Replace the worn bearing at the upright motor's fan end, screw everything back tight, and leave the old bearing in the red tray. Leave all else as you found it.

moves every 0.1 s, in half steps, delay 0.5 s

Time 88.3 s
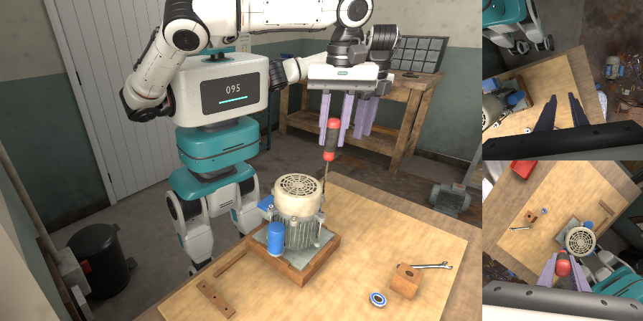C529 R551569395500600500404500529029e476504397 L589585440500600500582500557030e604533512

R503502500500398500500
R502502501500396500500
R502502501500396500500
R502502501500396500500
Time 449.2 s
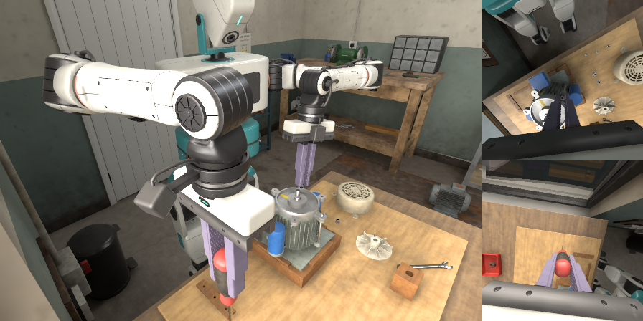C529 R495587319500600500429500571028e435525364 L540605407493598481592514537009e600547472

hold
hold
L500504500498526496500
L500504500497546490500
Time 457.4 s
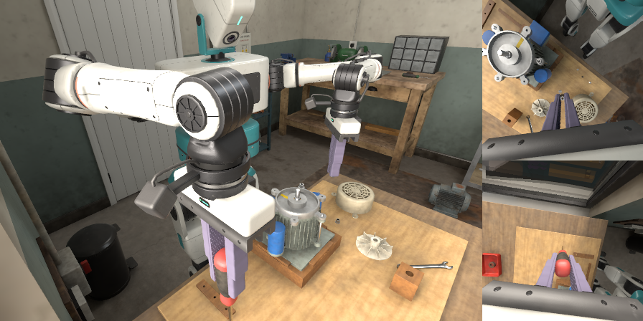C529 R495587319500600500429500571028e435525364 L563600415500600500499500600010e601541477

L467510418498500499500
L482522450
L492534480
L501530496
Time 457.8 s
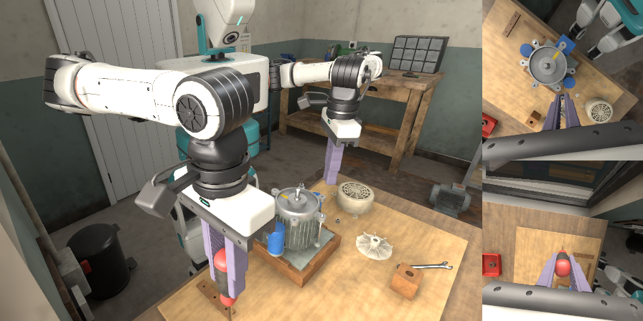C529 R495587319500600500429500571028e435525364 L553597392499600501499499600010e587539455

L503520500
L501514498
L500512500
hold
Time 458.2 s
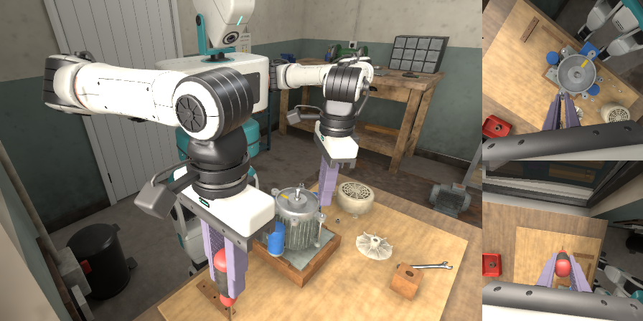C529 R495587319500600500429500571028e435525364 L547600378500600501499499600010e578541445

L500504500
hold
hold
L500502500500548500500e500498500
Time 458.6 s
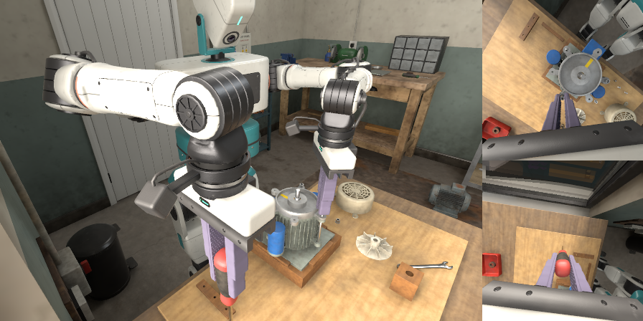C529 R495587319500600500429500571028e435525364 L547604378500600500499500600010e578543446

L500502500500596500500
L502502501500612500500
L502502501500614500500e502502501
L500502500500614500500
L500502500500614500500
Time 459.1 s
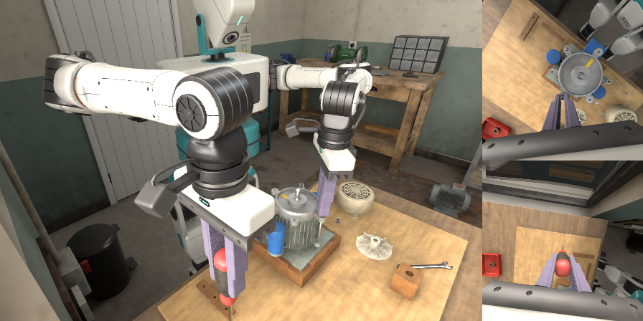C529 R495587319500600500429500570028e435525364 L547604378500600500513500599010e578543446

L500502500500614500500
L501502498500614500500e500500500
L501502498500614500500
L501502498500612500500
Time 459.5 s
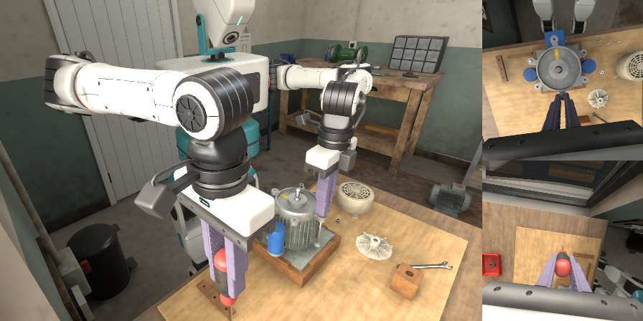C529 R495587319500600500429500571028e435525364 L547604378500600500584500554010e579544446

L501502498500612500500
L500502500498614499500e502500501
L500502500498614499500
L500502500500614500500
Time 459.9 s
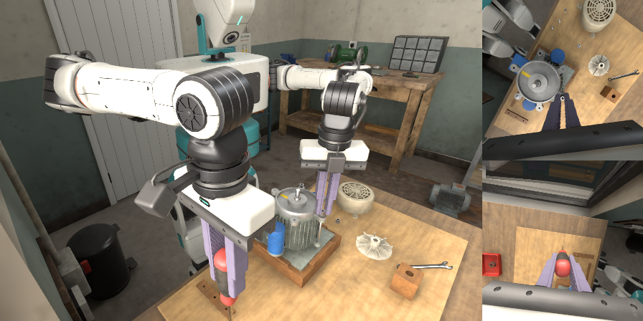C529 R495587319500600500429500570028e435525364 L547604378500600500595500470010e579545446

L500502500500614500500
L500502500500614500500e500498500
L500502500500614500500
L500502500500614500500
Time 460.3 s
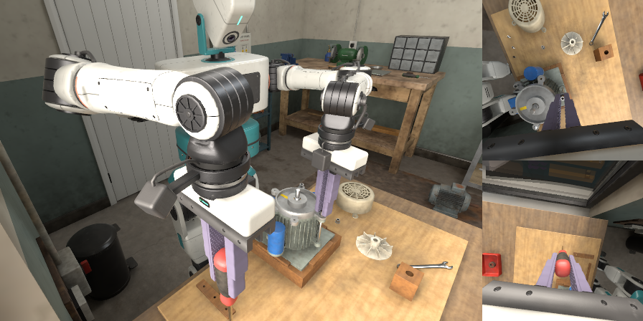C529 R495587319500600500429500571028e435525364 L547605378500600500539500408010e579545446

L500502500500614500500
L500502500500614500500e500502500
L500502500500612500500
L500502500500604500500
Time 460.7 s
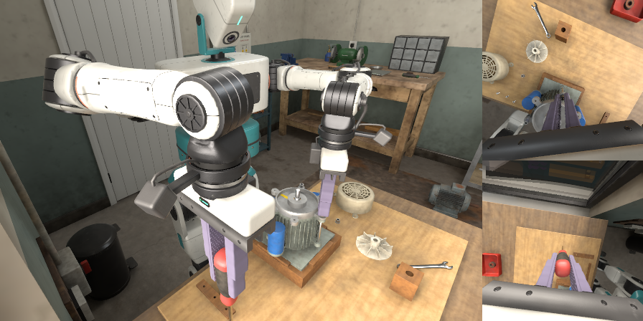C529 R495587319500600500429500571028e435525364 L547605378500600500454500411010e579546446

L500502500500566500500
hold
hold
L500502500500500500500
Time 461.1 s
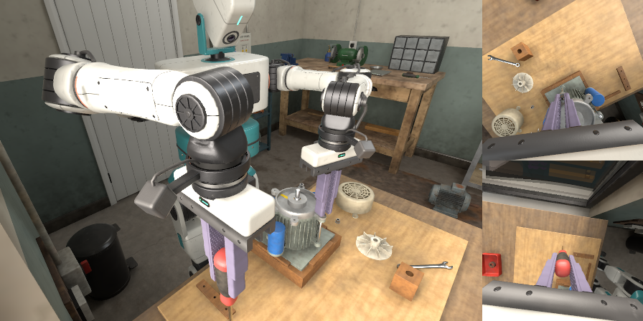C529 R495587319500600500429500570028e435525364 L547605377500600500403500477010e579547445

hold
L500502500500500500508
hold
hold
